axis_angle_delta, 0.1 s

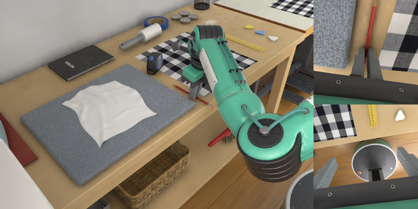R 578 7 278, 0 0 -100, 0 -100 0, 110. L 575 381 14, 16 0 -99, 2 -100 0, 6. Camera 102 962 590, 58 -51 -64, -69 -73 -4

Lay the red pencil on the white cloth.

right position: 0.0 0.0 0.0; rotation: 0.68 -0.73 0.07 0.1
left position: 0.0 0.0 0.6; gripper: 0.0
